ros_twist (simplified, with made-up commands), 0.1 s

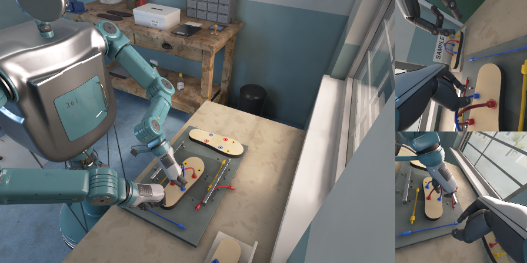R 547 -172 152, -11 11 -99, 71 71 0, 9, tips 15 30 124, 16 64 125, 6 43 74. L 553 -13 95, 22 35 -91, -82 57 2, 8, tips 15 -30 124, 15 -64 125, 7 -44 74. Base. Camera 841 -498 817, -32 68 -65, 89 45 3

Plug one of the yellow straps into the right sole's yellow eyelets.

right_twist: {linear: {x: 0.000, y: 0.000, z: 0.000}, angular: {x: 0.00, y: 0.00, z: 0.00}}
right_gripper: {position: 0.009}
right_thumb: {thumb_x: 0.000, thumb_y: 0.000, thumb_z: 0.000}
right_index: {index_x: 0.000, index_y: 0.000, index_z: 0.000}
right_middle: {middle_x: 0.000, middle_y: 0.000, middle_z: 0.000}
left_twist: {linear: {x: -0.012, y: -0.016, z: 0.184}, angular: {x: 0.00, y: 0.00, z: 0.00}}
left_gripper: {position: 0.010}
left_thumb: {thumb_x: 0.000, thumb_y: 0.000, thumb_z: 0.000}
left_index: {index_x: 0.000, index_y: 0.000, index_z: 0.000}
left_middle: {middle_x: 0.000, middle_y: 0.000, middle_z: 0.000}
cmd_vel: {linear: {x: 0.000, y: 0.000}, angular: {z: 0.00}}
